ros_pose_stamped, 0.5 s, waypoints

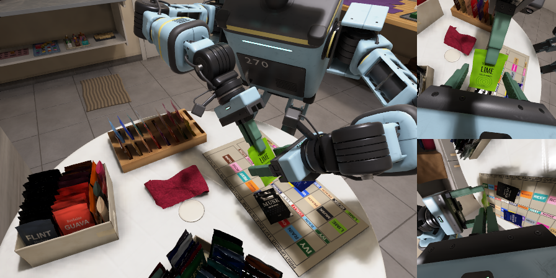R 581 146 183, 21 68 -71, -22 -67 -71, 5. L 591 176 161, -21 -68 -70, -96 30 0, 76. Base. Camera 991 267 570, -64 -39 -66, -52 85 0
right_pose: {position: {x: 0.5814, y: 0.1461, z: 0.1827}, orientation: {x: -0.913, y: 0.142, z: -0.054, w: 0.378}}
right_gripper: {position: 0.0053}
left_pose: {position: {x: 0.5915, y: 0.1760, z: 0.1606}, orientation: {x: 0.547, y: -0.741, z: 0.230, w: 0.314}}
left_gripper: {position: 0.0764}
base: {forward: 0.0000, left: 0.0000, turn_left: 0.000}

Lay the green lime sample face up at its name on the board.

right_pose: {position: {x: 0.5815, y: 0.1461, z: 0.1825}, orientation: {x: -0.913, y: 0.142, z: -0.054, w: 0.378}}
right_gripper: {position: 0.0064}
left_pose: {position: {x: 0.5917, y: 0.1763, z: 0.1608}, orientation: {x: 0.547, y: -0.741, z: 0.230, w: 0.314}}
left_gripper: {position: 0.0604}
base: {forward: 0.0002, left: 0.0001, turn_left: 0.000}
